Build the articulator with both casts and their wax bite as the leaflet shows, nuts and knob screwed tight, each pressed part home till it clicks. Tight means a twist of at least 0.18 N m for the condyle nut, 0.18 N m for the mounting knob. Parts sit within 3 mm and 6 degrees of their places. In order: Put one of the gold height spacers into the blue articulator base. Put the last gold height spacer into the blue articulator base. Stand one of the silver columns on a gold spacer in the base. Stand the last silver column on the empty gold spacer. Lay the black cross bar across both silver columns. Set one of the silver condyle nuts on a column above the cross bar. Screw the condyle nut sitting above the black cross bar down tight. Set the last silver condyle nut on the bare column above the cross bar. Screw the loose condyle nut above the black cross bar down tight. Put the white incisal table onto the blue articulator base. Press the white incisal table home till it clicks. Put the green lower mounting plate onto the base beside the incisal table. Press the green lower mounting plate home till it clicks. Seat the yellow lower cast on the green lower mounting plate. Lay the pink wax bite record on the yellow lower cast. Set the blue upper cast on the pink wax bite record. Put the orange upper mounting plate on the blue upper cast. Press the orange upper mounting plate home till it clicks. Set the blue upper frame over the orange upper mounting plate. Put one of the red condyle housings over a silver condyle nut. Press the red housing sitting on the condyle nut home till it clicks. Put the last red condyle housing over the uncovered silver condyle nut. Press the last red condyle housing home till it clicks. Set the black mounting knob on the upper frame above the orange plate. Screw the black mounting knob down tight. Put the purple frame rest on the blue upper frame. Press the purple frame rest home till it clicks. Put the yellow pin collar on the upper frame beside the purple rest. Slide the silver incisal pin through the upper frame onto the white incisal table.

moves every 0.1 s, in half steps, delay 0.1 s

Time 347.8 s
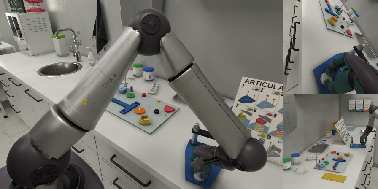C528 R548625351500600500476500597011t515534624i523560625m507561625r490540566l478539560e503513355

Rt500501500i500501500m499500500
R500512500t500501500i500502500m499500500
R500476500t500499500m500501500
R499436501t500497501e463462495
R499396501m500502501e445444490
R496370498501500499500e434436486
R497366497
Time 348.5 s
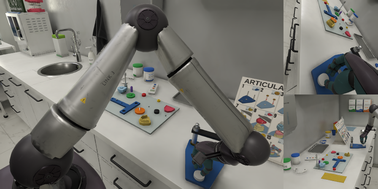C528 R548619351500600500475500597014t515532624i524562625m506562625r490540566l478539560e500509354

R497368497
R499370499
R499370499e439452476
R499370499e442458477
R499390499e454468482
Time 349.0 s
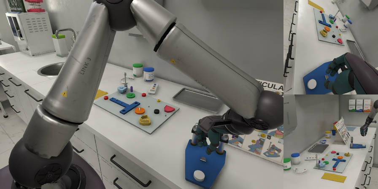C528 R548591351500600500476500597015t515532625i524562625m506562626r490540566l478539560e484496348

R497428497
hold
R499488499
hold
hold
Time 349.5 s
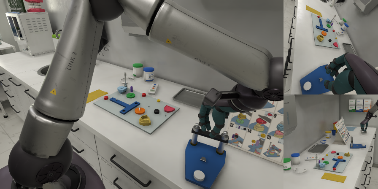C528 R548579351500600500476500597015t515532625i524562625m506562626r490540566l478539560e481493347

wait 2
R498502504496500501500
R496506514493502504500
R494512529487502506500e494502508
R490518543482504510500e492502509
R488522562475506511500e489502515
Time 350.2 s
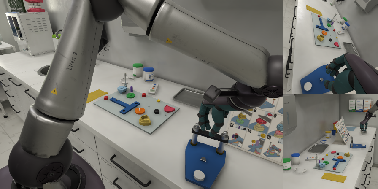C528 R547580354498600496476503597015t515532625i524562625m506562626r490540566l478539560e480494348

R485526577470510511500e486502520
R482528594464512508500e482502524
R478530611463514503500e479504527
R474528627463516498500e477504528
R467526644466518492500e474506531
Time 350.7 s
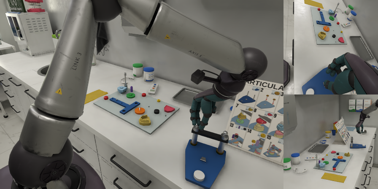C528 R544585369491596475482523596015t515532625i524562625m506562626r490540566l478539560e477494353

R459524662470520487500e471506534
R448520677476520482500e468506533
R436516690484522476500e467506535
R422508702495522473500e464504532
R407502708505522472500e461504532
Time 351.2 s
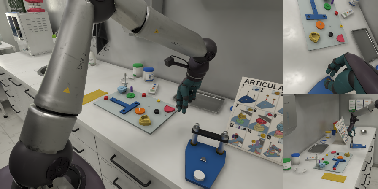C528 R537590397494591459496541591015t515532625i524562625m506562626r490540566l478539560e473495358

R389494713516520473500e461506529
R372486709525520477500e460506527
R359478702532518482500e460506524
R350470689536514489500e463506522
R345466672539512495500e465506521
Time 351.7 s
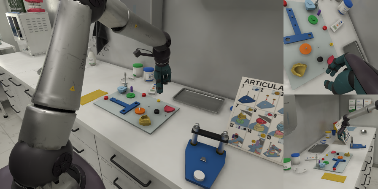C528 R517589438505594467515532594015t515532625i524562625m506563626r490540566l478539560e465497363

R345464651538510501500e468504518
R352464628537508505500e472504514
R366464605534504508500e475502511
R387468581529502509500e481504509
R412472557522502507500e484502506
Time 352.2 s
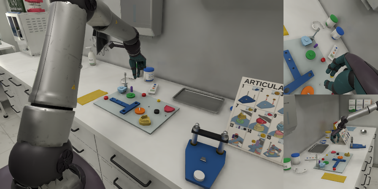C528 R488583469504599490521509597015t515532625i524562625m506563626r490540566l478539560e459497367

R440480537515502505500
hold
R484494506
R496496498501500501500
hold
